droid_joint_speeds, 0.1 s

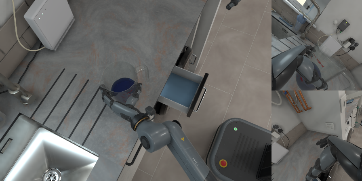R joints -7 128 25 135 -110 54 -14, 502 -193 1163, 68 49 -54, 44 -87 -23, 96, tips 17 -13 122, 29 106 124, 6 107 125, -18 107 121. L joints 22 54 -31 99 35 -15 107, 700 206 1023, 42 -87 -26, -89 -45 7, 96, tips 17 11 122, 30 -117 115, 6 -110 123, -18 -109 121. Torso joints 676. Camera 465 481 1799, 22 -33 -92, -89 -45 -5

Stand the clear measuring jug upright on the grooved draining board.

[0.01, -0.01, -0.01, 0.01, 0.00, 0.01, 0.00, 0.00, 0.000, 0.000, 0.000, 0.000, 0.000, 0.000, 0.000, 0.000, 0.000, 0.000, 0.000, 0.000, 0.21, -0.44, 0.26, -0.69, -0.32, -0.04, -0.07, 0.03, 0.000, 0.000, 0.000, 0.000, 0.000, 0.000, 0.000, 0.000, 0.000, 0.000, 0.000, 0.000, 0.000]
